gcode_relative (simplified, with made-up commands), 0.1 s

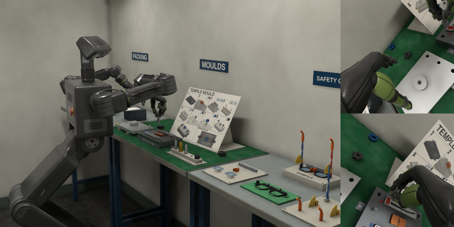R 431 153 130, 0 -1 -100, 99 13 0, 3, tips 15 38 124, 24 55 125, 6 56 125, -10 43 56, -22 42 51. L 364 375 158, -1 0 -100, -98 20 1, 96, tips 15 12 123, 21 -104 125, 4 -106 125, -12 -107 122, -28 -104 102. Base. Camera -385 -1927 600, 38 90 -20, 92 -39 -1

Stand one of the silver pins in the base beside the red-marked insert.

T1 G91 G1 X0.2 Y1.5 Z-11.6 A0.1 B0.3 C-0.1 S0.0
